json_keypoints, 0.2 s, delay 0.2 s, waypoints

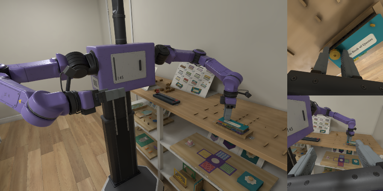R 372 -202 327, -18 98 -7, 95 19 23, 94. L 440 431 56, 0 0 -100, 62 -79 0, 31. Base. Camera 864 -389 505, -79 50 -35, 55 84 -5
{"right": {"points": [393.1, -320.1, 335.4, 317.1, -213.2, 314.0, 425.9, -191.4, 340.1]}, "left": {"points": [440.8, 430.9, 176.0, 456.2, 410.5, 56.0, 424.6, 450.6, 56.0]}, "base": [0.0, 0.0, 0.000]}

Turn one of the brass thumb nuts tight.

{"right": {"points": [393.5, -319.9, 335.4, 317.5, -213.0, 314.0, 426.4, -191.2, 340.1]}, "left": {"points": [440.9, 430.9, 175.8, 465.3, 435.1, 55.6, 415.0, 426.5, 56.0]}, "base": [0.5, 0.0, 0.000]}
